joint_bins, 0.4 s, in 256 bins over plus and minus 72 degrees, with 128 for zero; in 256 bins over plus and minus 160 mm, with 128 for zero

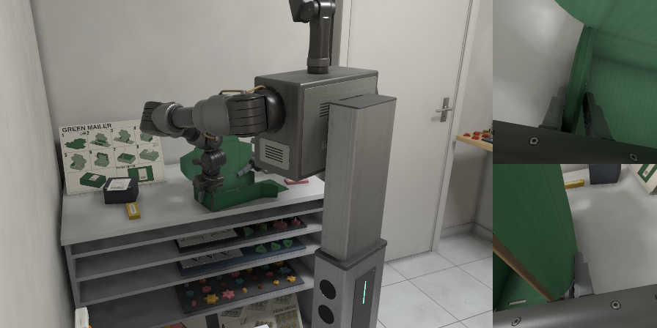R joints 72 38 -123 82 12 28 -116, 553 -119 67, 14 90 -40, 99 -15 2, 3. L joints 81 13 -117 102 -58 -38 -11, 514 96 28, 41 -5 -91, -13 -99 -1, 24. Torso joints 836. Base. Camera -750 969 728, 71 -62 -34, -66 -75 -1

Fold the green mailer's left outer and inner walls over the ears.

128 128 128 128 128 128 128 0 127 130 126 129 132 123 125 19 128 128 128 128
